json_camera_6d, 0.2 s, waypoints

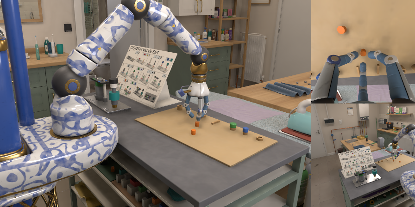R 175 49 1253, 1 94 33, -7 -33 94, 28, tips 0 -22 147, 19 11 147, -19 11 147. Base. Camera 503, 0 -95 -32
{"arm": {"position": [0.175, 0.049, 1.253], "rotation": [-0.998, 0.032, -0.061, -0.068, -0.327, 0.942], "gripper": 0.028, "thumb": [0.000, -0.022, 0.147], "index": [0.019, 0.011, 0.147], "middle": [-0.019, 0.011, 0.147]}, "base": [0.000, 0.000, 0.000]}

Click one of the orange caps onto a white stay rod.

{"arm": {"position": [0.175, 0.049, 1.253], "rotation": [-0.998, 0.032, -0.061, -0.068, -0.327, 0.942], "gripper": 0.028, "thumb": [0.000, -0.022, 0.147], "index": [0.019, 0.011, 0.147], "middle": [-0.019, 0.011, 0.147]}, "base": [0.000, 0.000, 0.000]}
